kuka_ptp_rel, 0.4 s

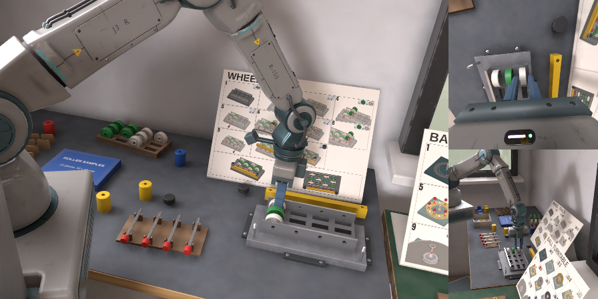R joints 66 56 -10 90 15 36 -149, 228 -538 65, 1 0 -100, 91 -42 1, 20. Torso joints 600. Base. Camera -526 -219 648, 85 -20 -50, -19 -98 7

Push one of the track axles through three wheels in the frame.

PTP_REL {A1 -0.62, A2 -2.80, A3 -0.87, A4 3.26, A5 0.87, A6 -0.28, A7 2.69}
